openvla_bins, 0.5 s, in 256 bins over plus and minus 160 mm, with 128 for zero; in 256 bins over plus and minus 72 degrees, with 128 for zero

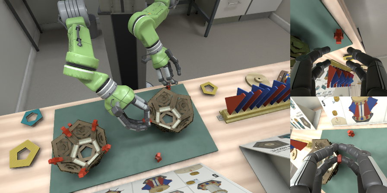R -1 82 534, 66 64 40, -74 66 16, 0, tips 18 -6 146, 18 7 146, -18 13 147, -18 -9 147. L 121 -80 712, 53 65 54, 36 -75 56, 38, tips 18 27 147, 18 -27 147, -18 -27 147, -18 27 147. Base. Camera 609, 1 -59 -80

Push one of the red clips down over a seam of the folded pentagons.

129 127 130 129 127 128 0 128 128 128 128 128 128 128 128 128 128 128 128 128 129 130 128 128 128 73 128 126 128 128 130 128 128 129 128 128 127 128 128 128 128
